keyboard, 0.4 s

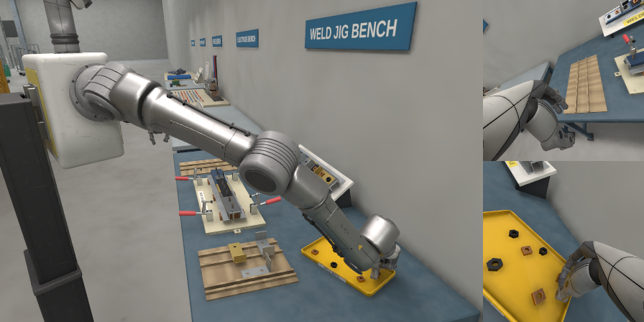R 378 640 717, 0 100 1, 68 -1 73, 0, tips 19 43 121, 21 54 122, 7 48 72, -11 45 64. L -439 462 1532, 0 100 0, -72 0 -70, 50, tips 13 -18 134, 26 -83 136, 7 -84 136, -11 -44 71. Base. Camera 649, -1 36 93, 100 3 0

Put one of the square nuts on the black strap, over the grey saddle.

R> a1 r18 thumb -2 -9 2 index -2 11 3 middle 0 0 4 ring 0 -1 3 L> x1
